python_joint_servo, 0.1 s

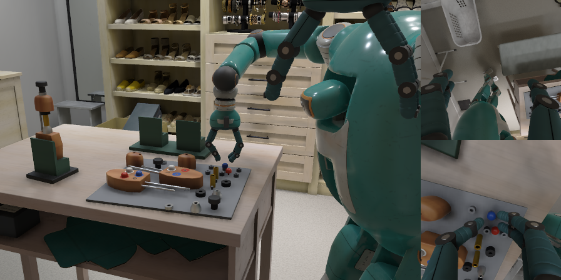R joints 67 77 -71 127 78 -76 -113, 348 -259 53, -1 0 -100, -100 0 1, 23, tips 0 -21 145, 12 19 146, -12 19 147. L joints 107 113 -67 111 -62 111 -7, 300 437 381, -1 0 -100, 82 -58 -1, 126, tips 0 75 145, 12 -74 147, -12 -74 147. Torso joints 475. Base. Camera 467 852 466, -6 -95 -31, -100 7 0
right.servo_j([1.173, 1.347, -1.242, 2.221, 1.368, -1.328, -1.978])
right.gripper.move(0.023)
right.move_thumb(0.000, -0.021, 0.145)
right.move_index(0.012, 0.019, 0.146)
right.move_middle(-0.012, 0.019, 0.147)
left.servo_j([1.864, 1.967, -1.171, 1.937, -1.087, 1.941, -0.124])
left.gripper.move(0.126)
left.move_thumb(0.000, 0.075, 0.145)
left.move_index(0.012, -0.074, 0.147)
left.move_middle(-0.012, -0.074, 0.147)
torso.move(0.475)
base.move(0.000, 0.000, 0.000)

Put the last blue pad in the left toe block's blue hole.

right.servo_j([1.149, 1.328, -1.256, 2.206, 1.331, -1.313, -1.974])
